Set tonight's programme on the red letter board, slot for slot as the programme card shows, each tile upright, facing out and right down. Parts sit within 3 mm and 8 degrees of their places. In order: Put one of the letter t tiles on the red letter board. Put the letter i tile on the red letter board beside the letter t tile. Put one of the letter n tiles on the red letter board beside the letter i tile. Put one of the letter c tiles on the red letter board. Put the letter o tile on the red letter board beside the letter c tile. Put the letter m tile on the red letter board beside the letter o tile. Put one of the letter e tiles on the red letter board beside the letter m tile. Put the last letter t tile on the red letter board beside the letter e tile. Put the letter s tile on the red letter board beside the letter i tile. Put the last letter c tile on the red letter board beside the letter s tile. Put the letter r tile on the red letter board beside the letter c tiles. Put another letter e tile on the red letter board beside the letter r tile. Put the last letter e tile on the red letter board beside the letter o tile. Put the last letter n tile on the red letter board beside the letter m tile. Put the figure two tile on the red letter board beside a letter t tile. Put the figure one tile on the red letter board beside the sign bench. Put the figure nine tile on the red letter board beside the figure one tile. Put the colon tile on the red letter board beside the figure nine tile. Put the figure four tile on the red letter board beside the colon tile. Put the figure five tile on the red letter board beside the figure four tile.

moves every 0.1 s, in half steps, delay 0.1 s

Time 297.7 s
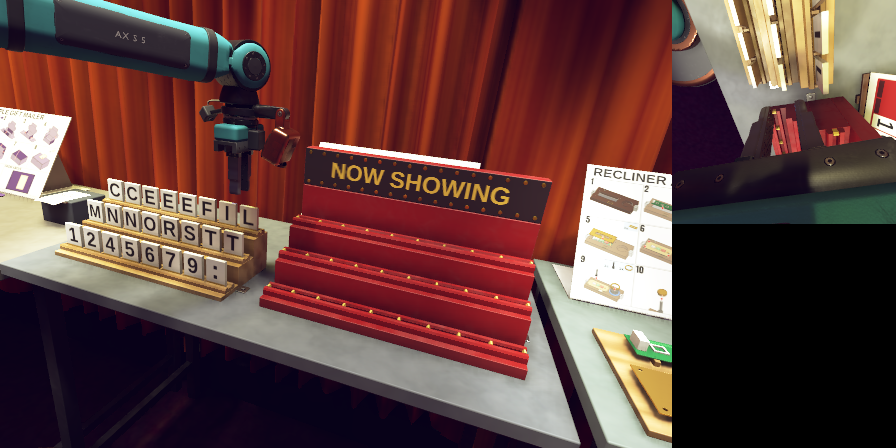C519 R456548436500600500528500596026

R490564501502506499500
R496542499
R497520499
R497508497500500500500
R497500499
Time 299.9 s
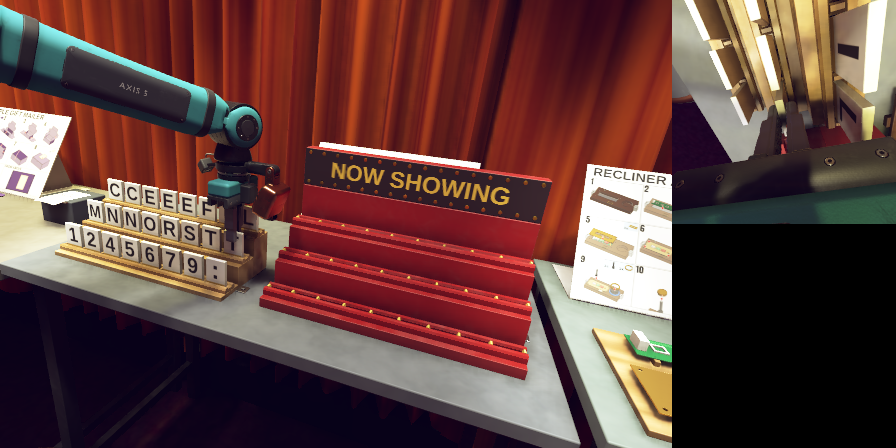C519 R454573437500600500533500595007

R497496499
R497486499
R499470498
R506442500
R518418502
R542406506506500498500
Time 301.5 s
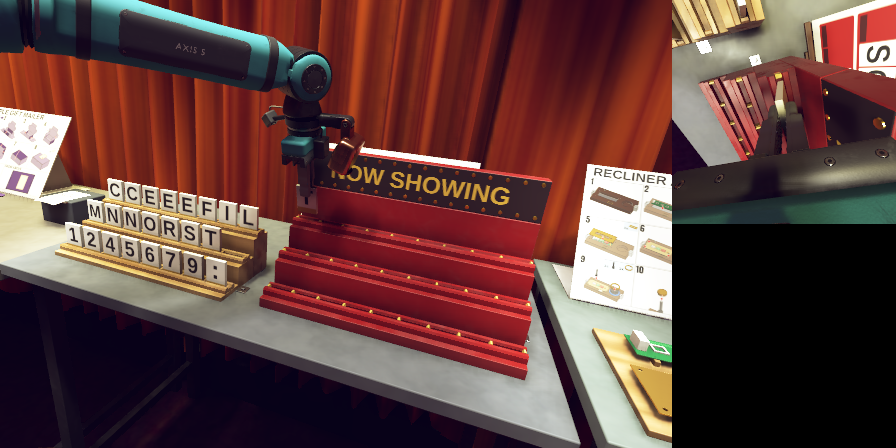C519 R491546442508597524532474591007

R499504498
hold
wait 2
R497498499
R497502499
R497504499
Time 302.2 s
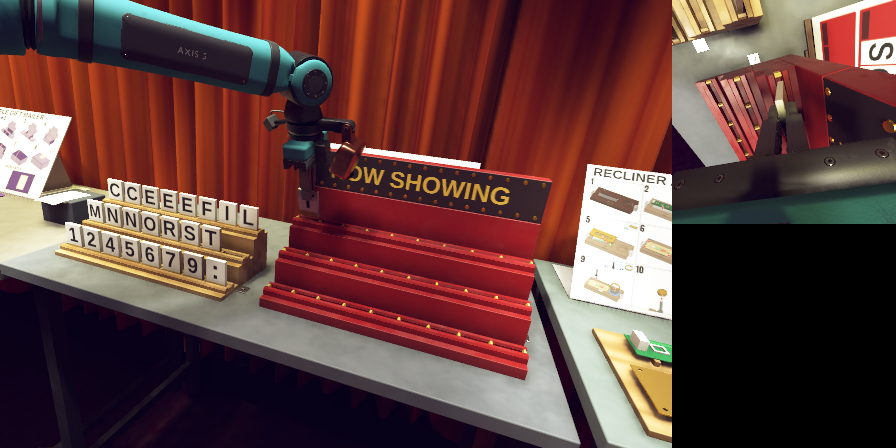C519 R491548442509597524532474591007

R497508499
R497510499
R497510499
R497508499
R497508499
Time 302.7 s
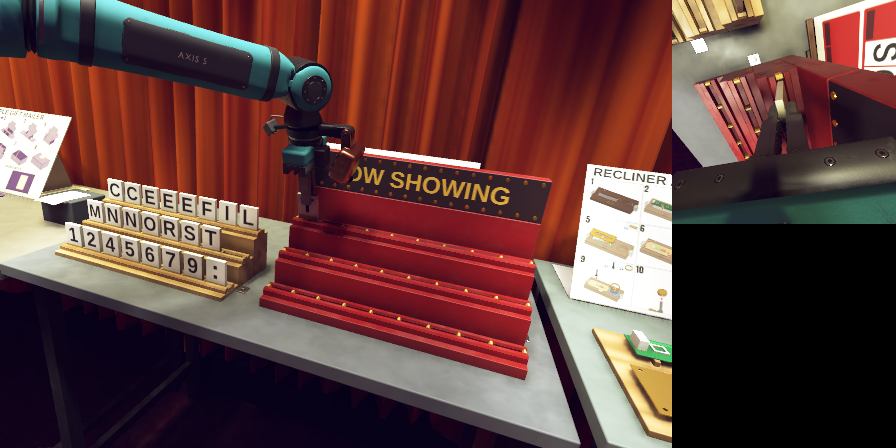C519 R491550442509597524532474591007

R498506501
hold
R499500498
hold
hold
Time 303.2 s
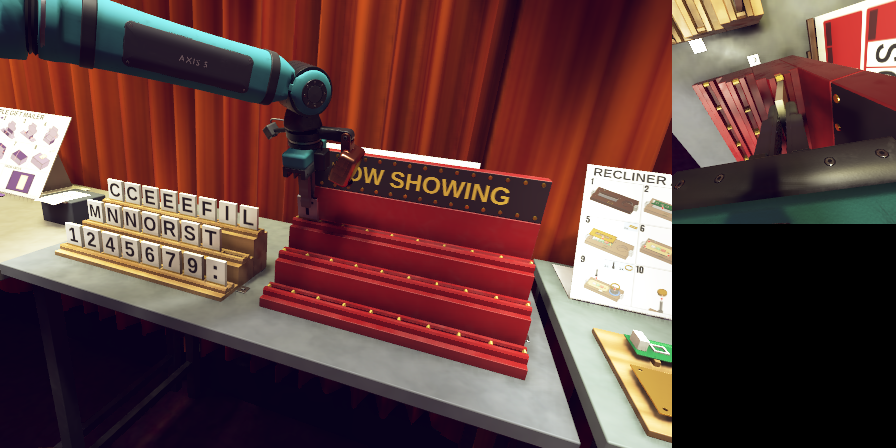C519 R491552442509597524532474591007

hold
R497498499500500500513
hold
hold
hold
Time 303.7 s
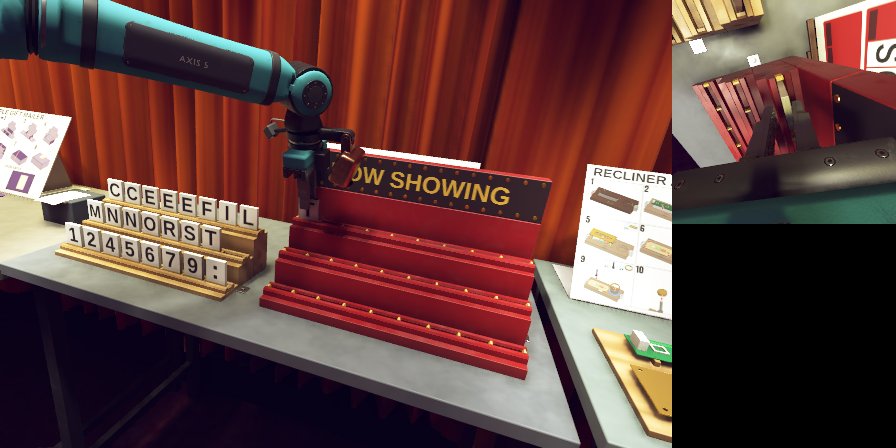C519 R491552442508597524532474591020

R497496499502500499500
R499494504508500497500
R503492509513500495500
R505490515517500494500
R503490516517500494500
R503492514515500495500
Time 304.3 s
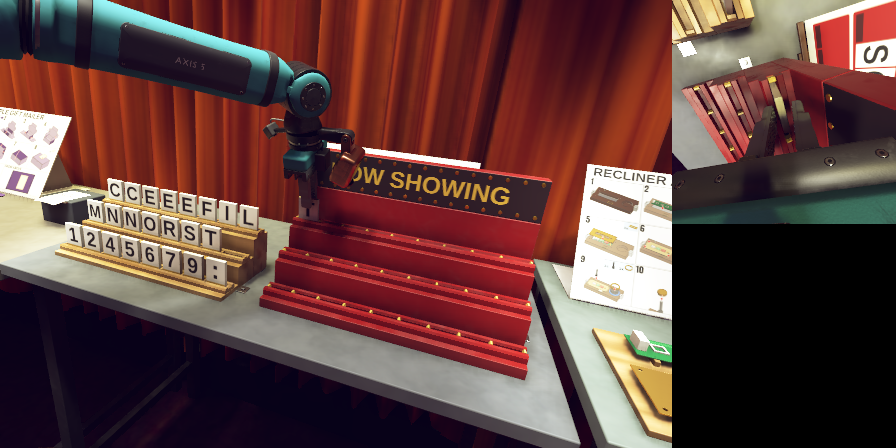C519 R492551444511594531531467589020

R501492508
R497482499506500498500
R492470490
R480454484
R461446484
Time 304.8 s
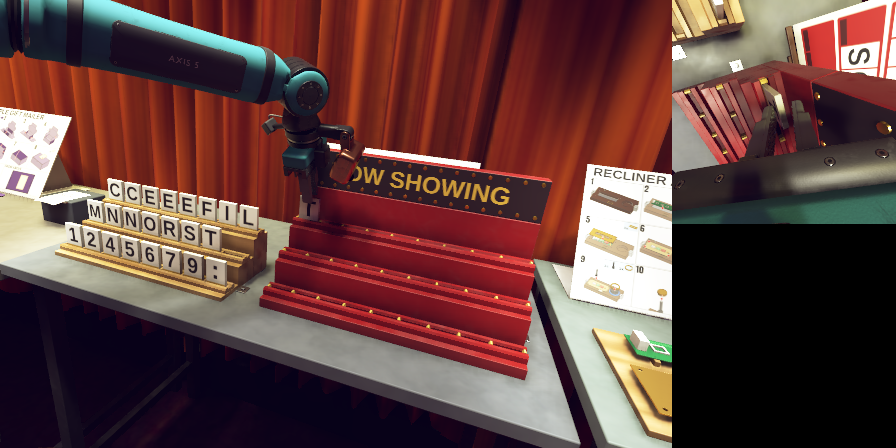C519 R492548445512592537530461587020

R428458495490500501500
R400480510480500505500
R383504524468500511500
R381518531462500513500
R383528534458500514500
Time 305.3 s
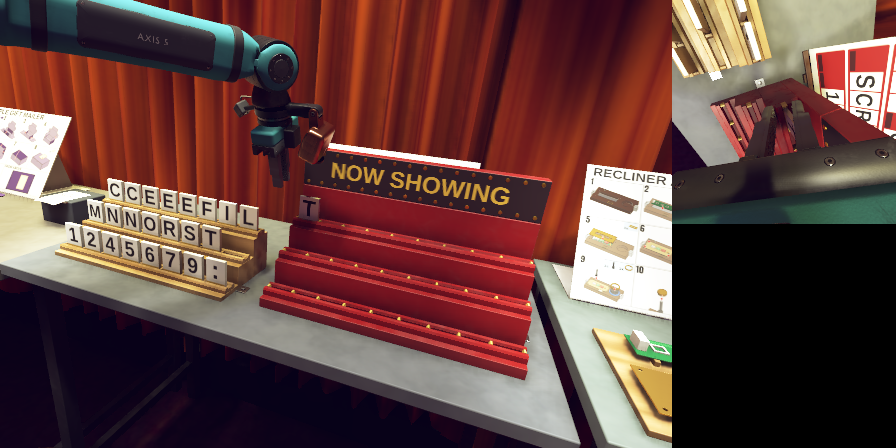C519 R474543446509596525532473591020

R381536535460500514500
R385544534469498513500
R392554531478498510500
R421564523
R451568513
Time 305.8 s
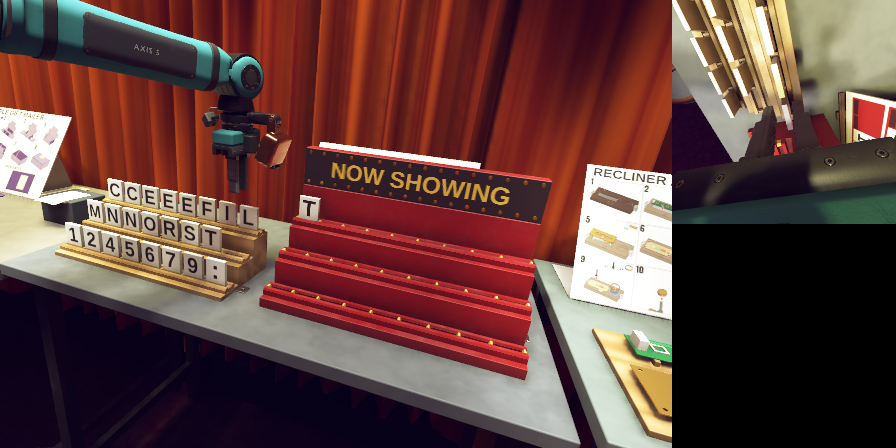C519 R450552454501600501532499595020

R480558505
R492540501
R497522499
hold
hold
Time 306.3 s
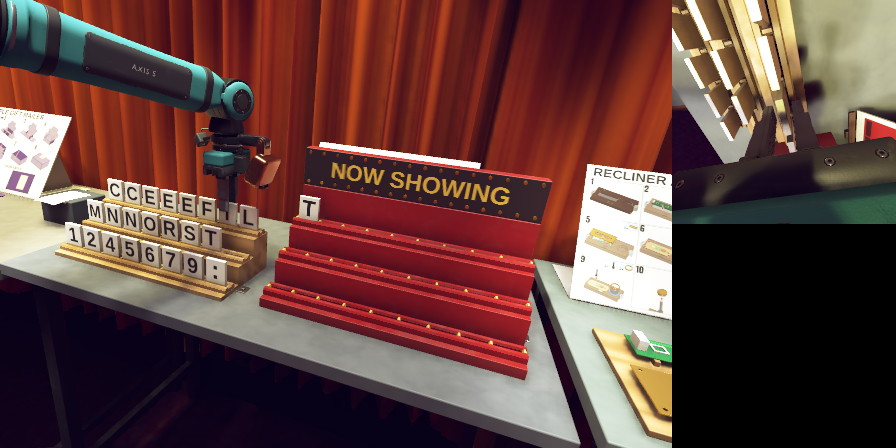C519 R446562455500600500532500595020

hold
R497498499500500500480
hold
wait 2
R499496498
R499486498
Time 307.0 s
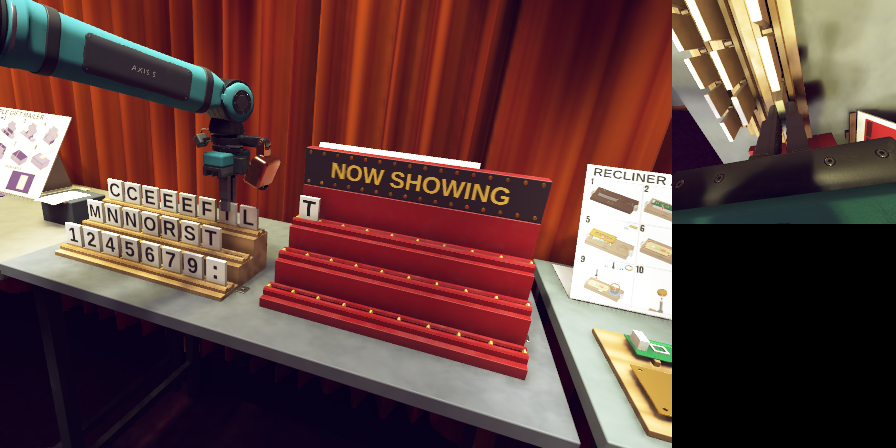C519 R446563455500600500532500595007

R499470498
R499444498
R499418498
R503396497
R513384495
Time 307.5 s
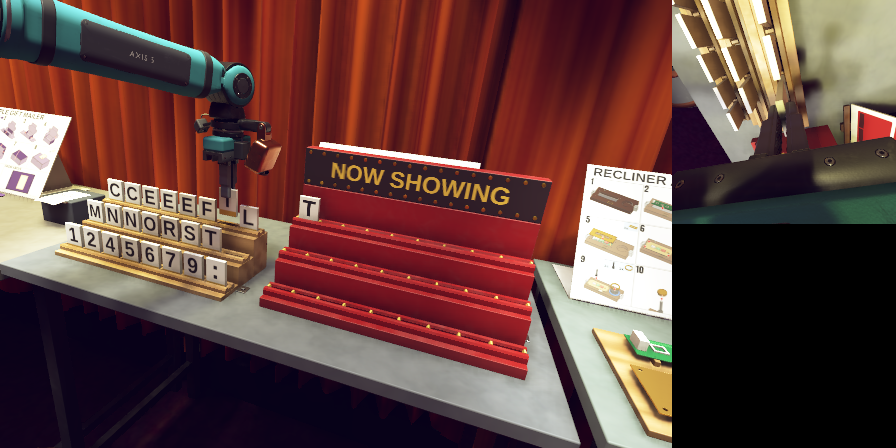C519 R446552455500600500532500595007

R538390487502500499500
R565402480504500499500
R590424471508500497500
R605440466513500495500
R614454461517500494500
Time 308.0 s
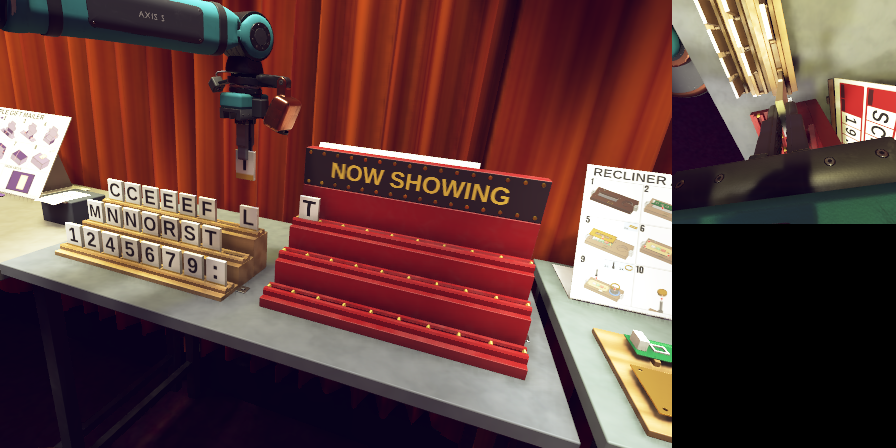C519 R458531452501600503532497595007

R615462459520500491500
R617470458522502490500
R617474458522502490500
R619482459520502491500
R618494461516500492500
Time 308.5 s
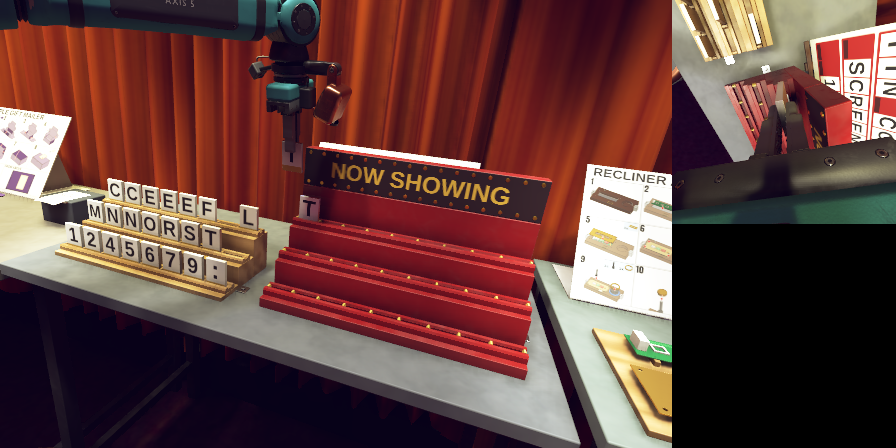C519 R484524443506598519532481593007

R603518468
R583544475
R550572485501500497500
R525590491
R505590496
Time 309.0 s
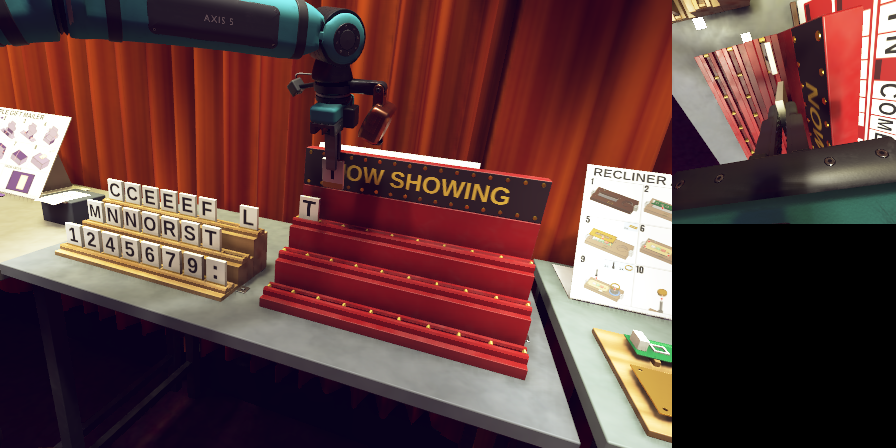C519 R503532438508597524532474591007

R499578496
R497556497
R497536497
R497516499
R497506499
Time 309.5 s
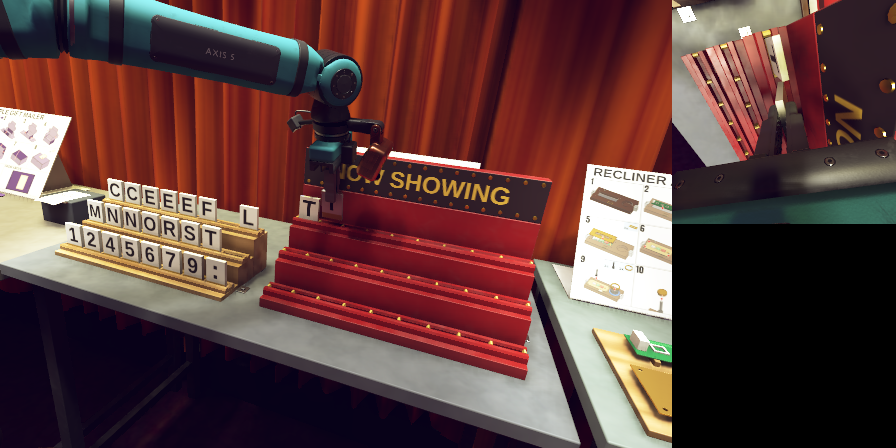C519 R504547438509597524532474591007

hold
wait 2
R497498499
R497502499
R497506499
R497510499
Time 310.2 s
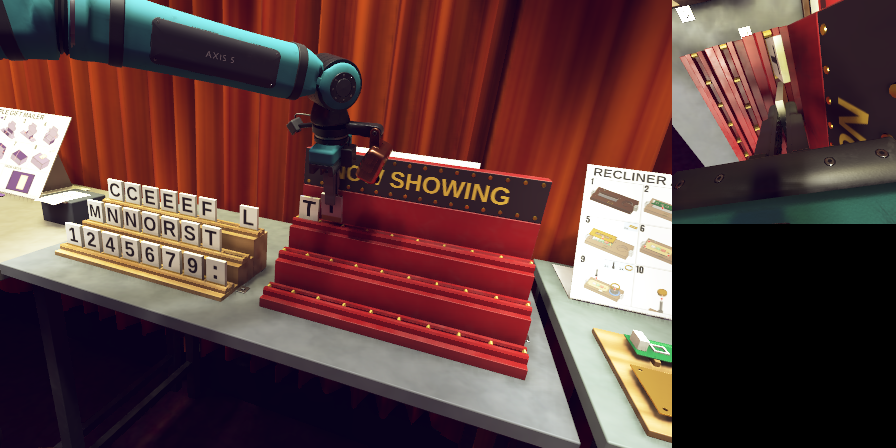C519 R504548438509597524532474591007

R497510499
R497510499
R497508499
R497508499
R497506499
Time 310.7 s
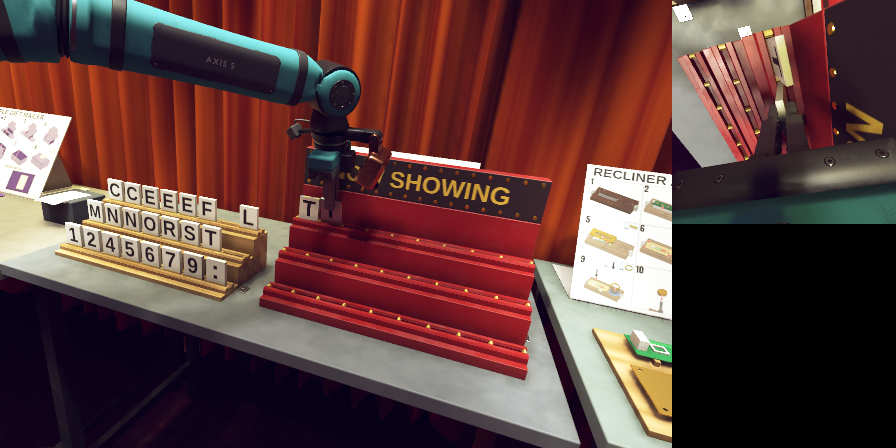C519 R503551438508597524531474591007

hold
hold
hold
R499496498500500500513
hold
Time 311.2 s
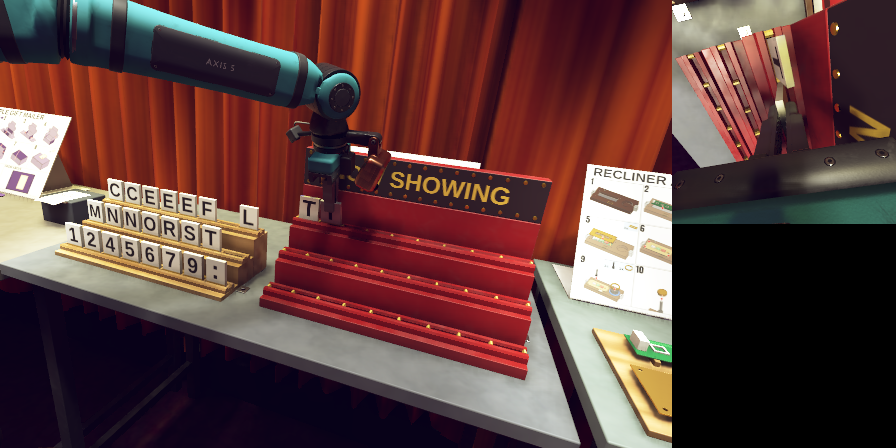C519 R503552438509597524531474591008

hold
R497498499
R497498499502500499500
R499496504508500497500
R504492511513500495500
R505490515517500494500
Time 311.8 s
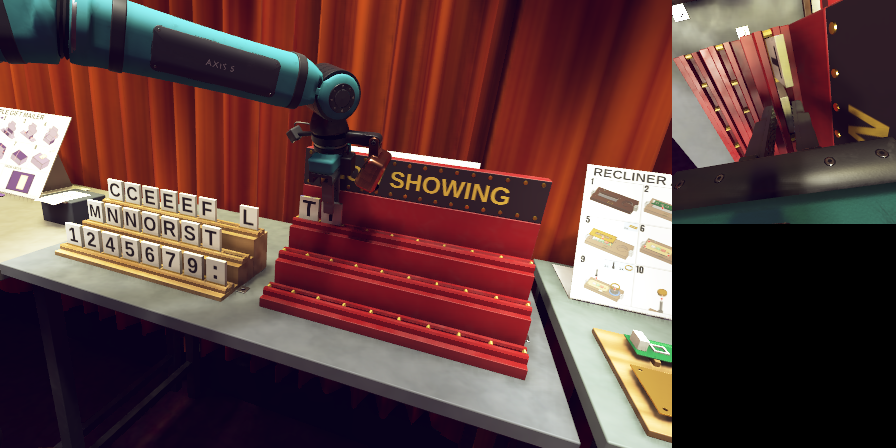C519 R504552439509596527531472591020

R505490515517500494500
R502492512515500495500
R501492508
R497484499506500498500
R495472491
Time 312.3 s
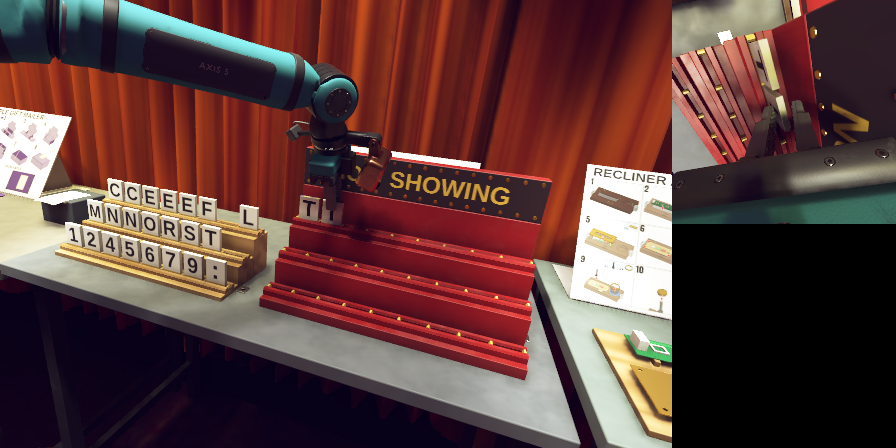C519 R505550442512592536530462587020

R481452483
R465438478
R432438486
R401452496498500501500
R378472508494500502500
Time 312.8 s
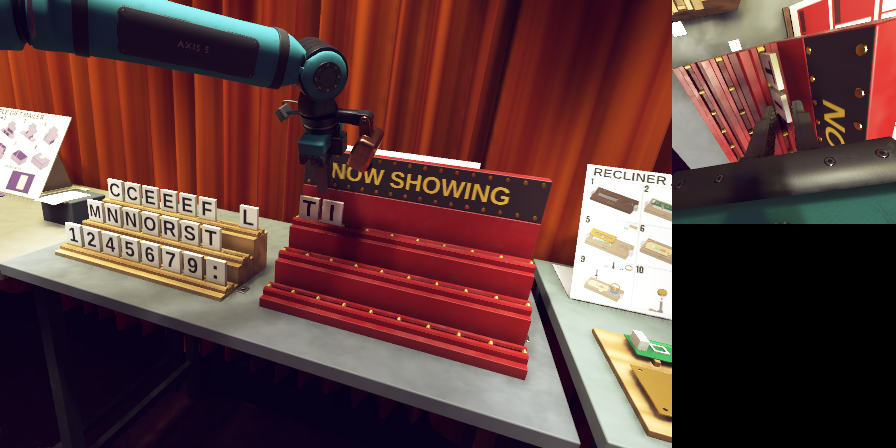C519 R497540439513592537530461587020

R370488515491500503500
R367498520487500505500
R368504522485500505500
R367506525483500506500
R367506525482500508500
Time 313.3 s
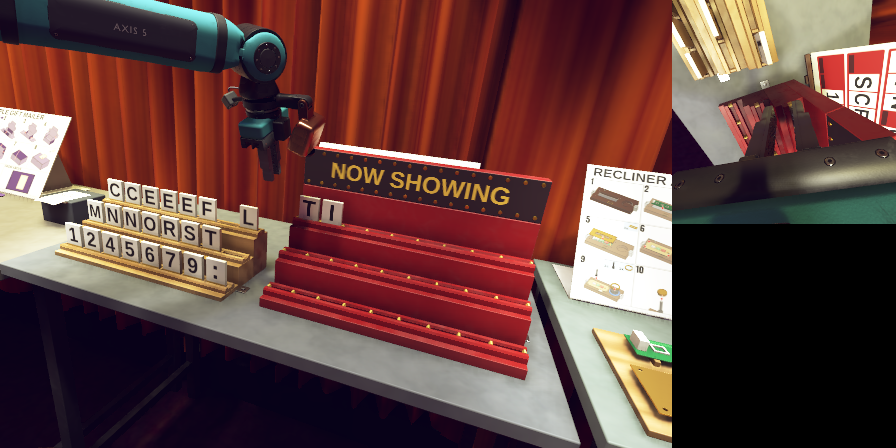C519 R470539443511595529531469590020

R367506525482500508500
R367506525480500509500
R366508523480500509500
R369508525480498509500
R369508525482498509500
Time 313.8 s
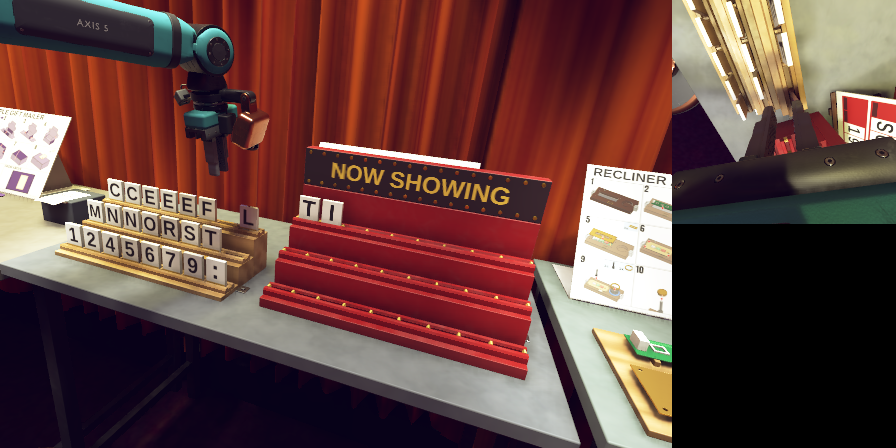C519 R441541449506599515533484593020

R369508525482500508500
R367508525484500508500
R367508525487500506500
R369516525491498505500
R373526523493500505500
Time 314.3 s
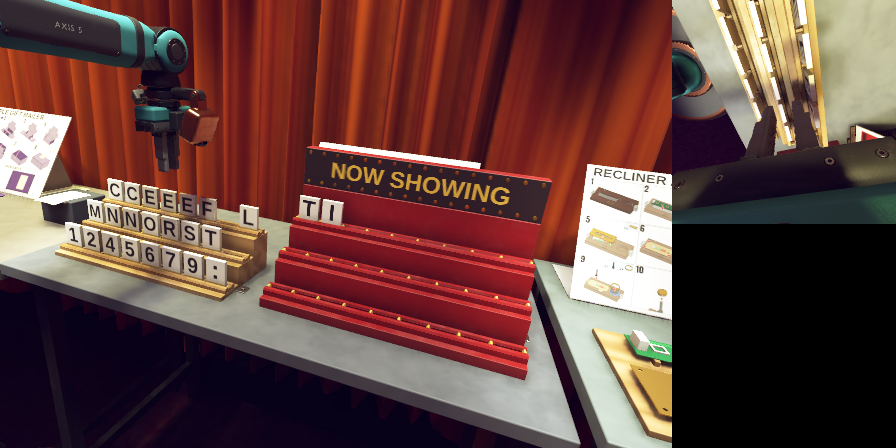C519 R412543455502600502533497594020

R385546521
R401566520
R434590512
R464604506
R488600502
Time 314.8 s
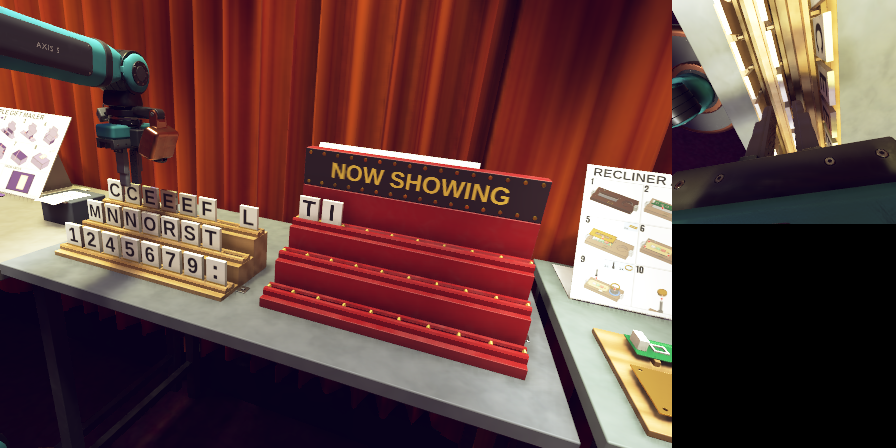C519 R391556459501600500533500594020

R496586499
R499562498
R499540498
R499520498
hold
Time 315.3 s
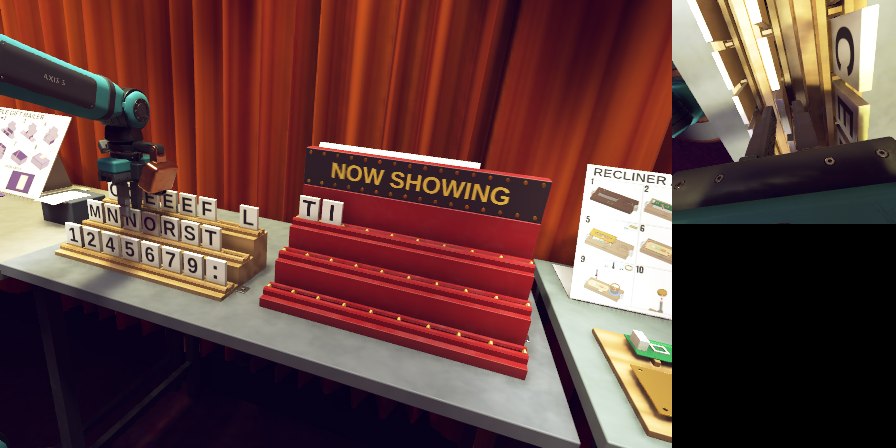C519 R390572459500600500533500594020

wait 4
R502498499
hold
hold
hold
R499498498500500500480
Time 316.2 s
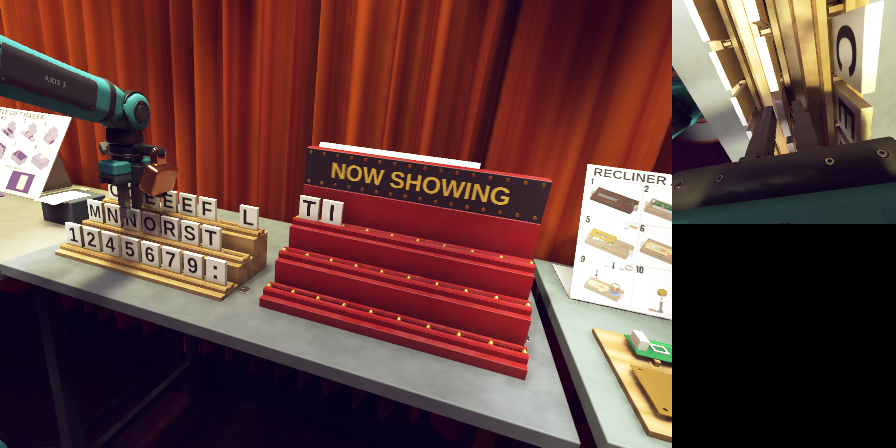C519 R390573459500600500533500594020

hold
hold
hold
R501496497
R501484497
R499468498
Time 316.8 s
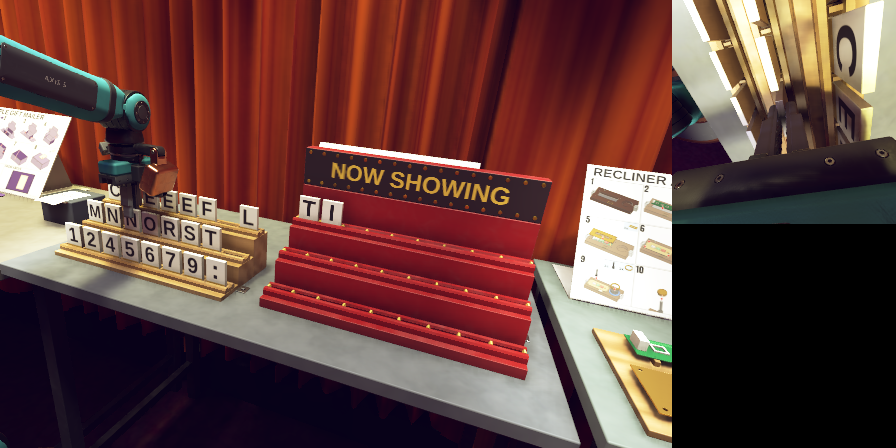C519 R390572459500600500533500594007

R499436498
R501410497
R509388497
R523380494
R556390489
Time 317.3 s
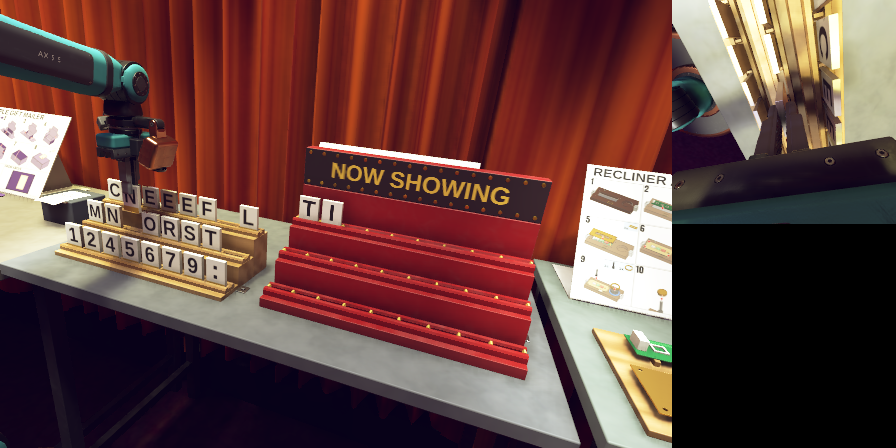C519 R391556459500600500533500594007

R585408483502500499500
R611432478
R624450474503500497500
R630462472505500496500
R634468470507500495500
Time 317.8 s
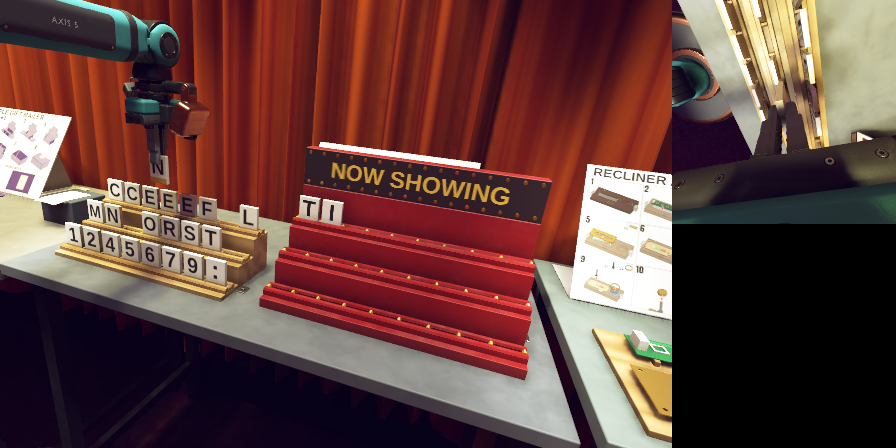C519 R412539455500600502533498594007

R633472469509500495500
R635474468511500494500
R633474469511500494500
R634472470513500494500
R634474471513500494500
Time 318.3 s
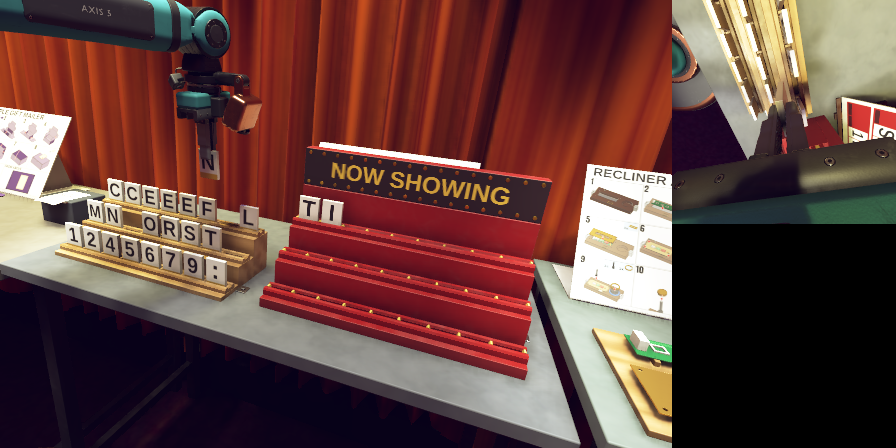C519 R440533449502600509533491594007

R635474468513500494500
R635474468513500494500
R635472468511500494500
R633474469511500494500
R633474469509500495500
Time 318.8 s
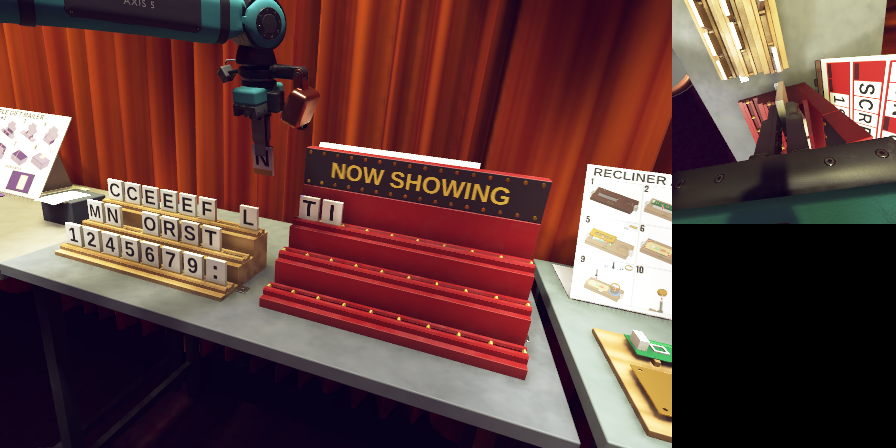C519 R470527443505598519532481593007

R633474469509502495500
R634474471507502496500
R634480473505500496500
R631492473503500497500
R619516476
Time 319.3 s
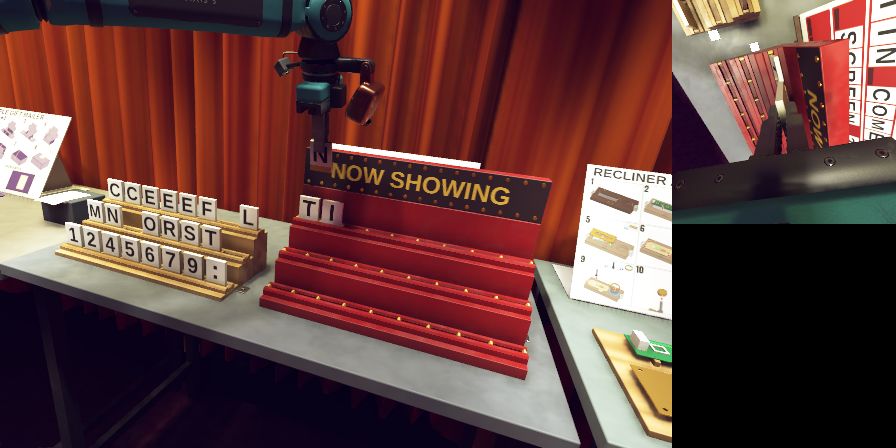C519 R499522437507597524532475592007

R598540479
R563572487
R532596493
R508600497
R499588498
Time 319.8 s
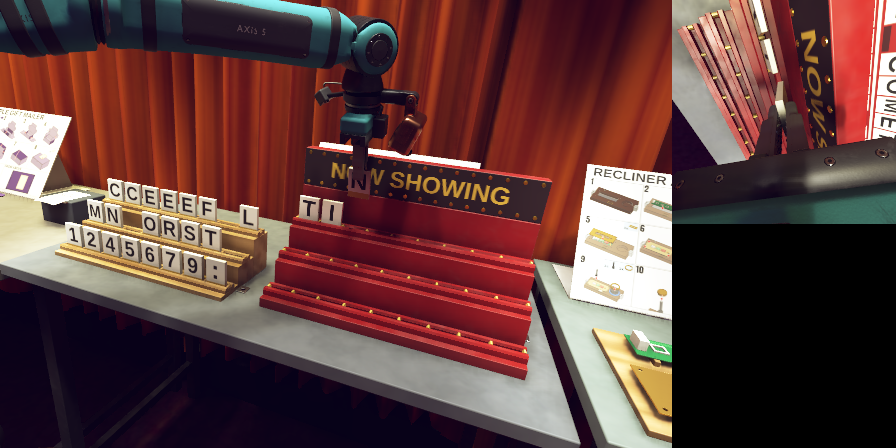C519 R516536434508597524532475591007

R499564496
R497542497
R497520497
R497506499
hold
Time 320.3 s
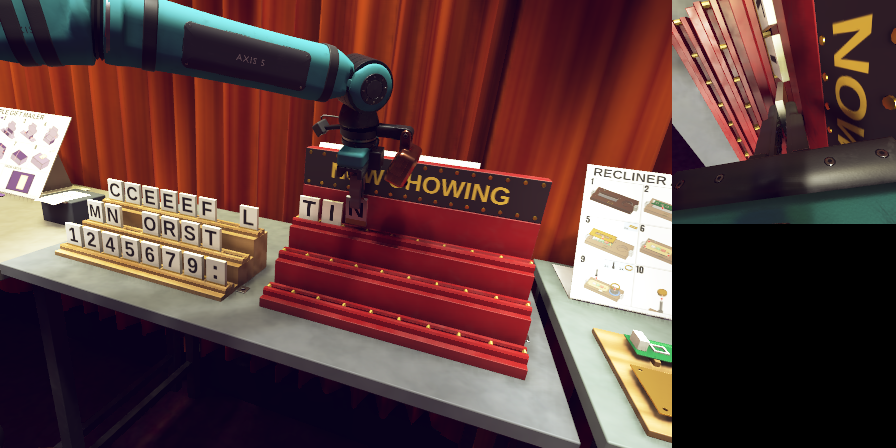C519 R516548434508597524532474591007

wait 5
R495496498
hold
hold
hold
hold
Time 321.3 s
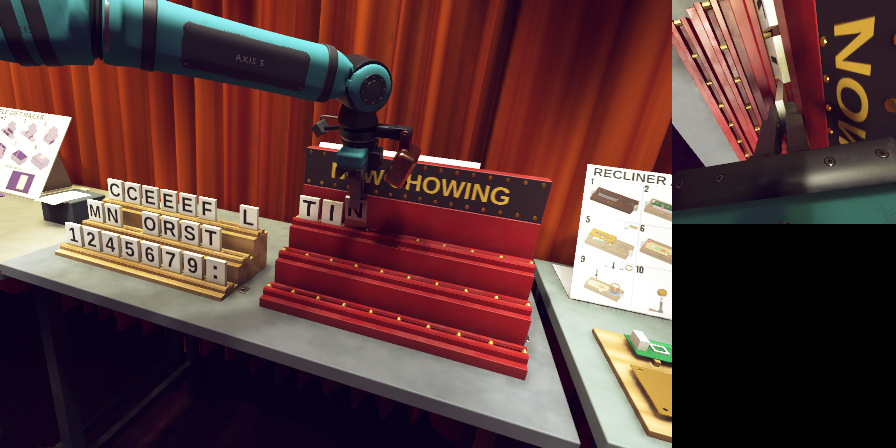C519 R516548434508597524532475591007

R497498499
R497502499
R497508499
R497510499
R497510499
R497508499
R499508498
